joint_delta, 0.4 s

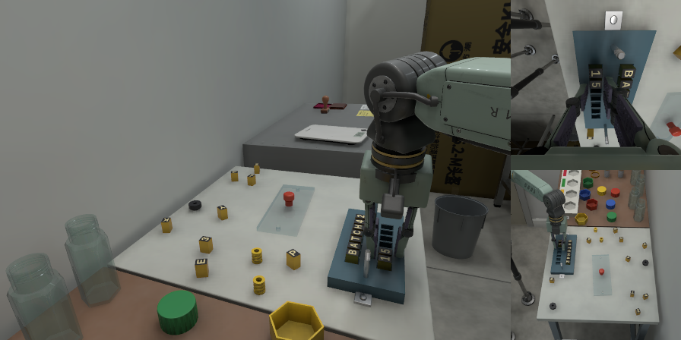R joints -118 107 66 139 53 85 -132, 446 146 41, 6 -18 -98, 96 29 0, 26. Torso joints 476. Base. Camera 319 585 332, 62 -70 -36, -76 -65 -5

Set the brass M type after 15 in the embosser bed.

R532509453467455551565500 B500500500
